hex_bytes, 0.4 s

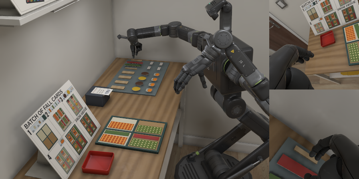R -25 847 2165, 0 100 1, 27 -1 96, 36, tips 15 21 124, 24 72 125, 6 73 125, -10 40 66, -21 39 60. L 206 558 1062, 0 100 0, 99 0 17, 96, tips 15 12 123, 21 -106 124, 4 -106 125, -13 -107 122, -28 -104 102. Base. Camera 1725, -1 47 88, 100 3 0

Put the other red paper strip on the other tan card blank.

7F97F69A58008008009F0800800800800800800800800800800800800800800800800800800800800800000800800800800800800800800800800800800800800800800800800
